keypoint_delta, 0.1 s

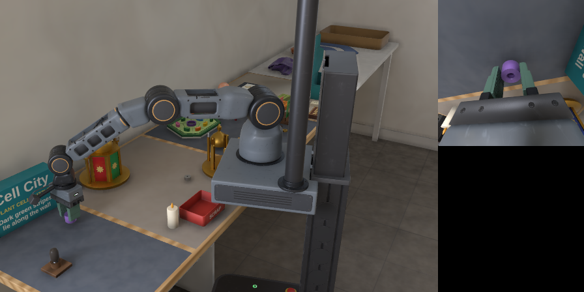R -465 850 1229, 0 100 0, -81 0 59, 33. Base. Camera 1693, 0 45 89, 100 0 0

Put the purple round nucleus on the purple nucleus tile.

R518457521474500519527500482
